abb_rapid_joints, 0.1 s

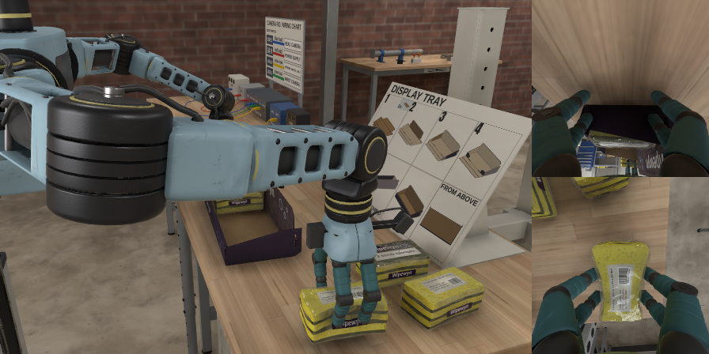R joints 96 72 -107 100 -90 79 -56, 461 -375 66, 0 0 -100, -11 -99 0, 50, tips 18 -33 131, 19 33 132, -19 33 131, -19 -33 131. L joints 87 63 -107 106 -73 55 30, 437 183 26, -4 -45 -89, 100 -7 0, 79, tips 18 48 131, 19 -48 131, -19 -48 131, -19 48 131. Torso joints 783. Base. Camera 190 -857 460, 29 89 -36, 95 -32 -1
T_ROB_R: MoveAbsJ [96.4,72.3,-106.8,100.3,-90.3,78.8,-55.7], vmax, fine, tool0;
T_ROB_R: g_MoveTo 49.5;
T_ROB_R: Set_thumb [18.3,-32.7,130.9];
T_ROB_R: Set_index [18.6,33.1,131.6];
T_ROB_R: Set_middle [-18.6,32.8,131.4];
T_ROB_R: Set_ring [-18.6,-32.7,131.4];
T_ROB_L: MoveAbsJ [86.9,62.7,-107.2,106.3,-72.6,55.3,29.8], vmax, fine, tool0;
T_ROB_L: g_MoveTo 79.4;
T_ROB_L: Set_thumb [18.4,48.0,131.2];
T_ROB_L: Set_index [18.6,-47.6,130.8];
T_ROB_L: Set_middle [-18.6,-48.3,131.2];
T_ROB_L: Set_ring [-18.6,48.4,131.3];
Set_torso [782.9];
Set_base [0.0,0.0,0.0];

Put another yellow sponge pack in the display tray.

T_ROB_R: MoveAbsJ [100.6,72.9,-103.3,103.7,-88.0,86.0,-53.1], vmax, fine, tool0;
T_ROB_R: g_MoveTo 35.0;
T_ROB_R: Set_thumb [19.3,-32.3,131.0];
T_ROB_R: Set_index [18.6,28.5,131.0];
T_ROB_R: Set_middle [-18.6,28.0,130.9];
T_ROB_R: Set_ring [-18.6,-27.7,130.8];
T_ROB_L: Set_thumb [18.4,48.3,130.7];
T_ROB_L: Set_index [18.6,-47.5,130.7];
T_ROB_L: Set_middle [-18.6,-48.0,131.1];
T_ROB_L: Set_ring [-18.6,48.5,131.7];
Set_base [-0.2,0.2,0.0];
